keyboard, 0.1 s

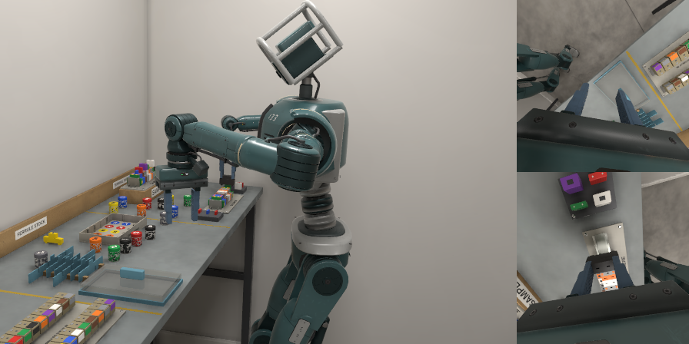R -102 482 1992, 0 100 -1, 98 0 -20, 35. L -161 378 1135, 1 100 0, -91 1 -42, 50. Base. Camera 1457, 1 23 97, 100 -4 0

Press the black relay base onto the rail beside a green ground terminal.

R> f10 s2 x13
